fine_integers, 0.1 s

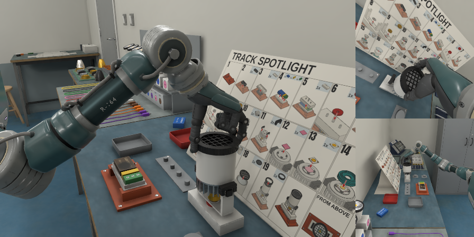R 617 -450 174, 0 0 -100, 99 13 0, 81, tips 16 0 126, 24 96 126, 6 97 125, -10 43 56, -22 42 51. Base. Camera 395 -949 422, 26 90 -34, 96 -29 -3
61727,-45027,17445,-20703,-23621,-57,8134,1574,-4,12593,2410,9584,12650,605,9677,12529,-1019,4256,5591,-2195,4154,5115,0,0,0

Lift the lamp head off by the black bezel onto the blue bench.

61763,-45075,17440,-20687,-23618,-63,7995,1477,-19,12590,2410,9733,12650,616,9826,12528,-1068,4212,5637,-2126,4075,5182,3,0,0
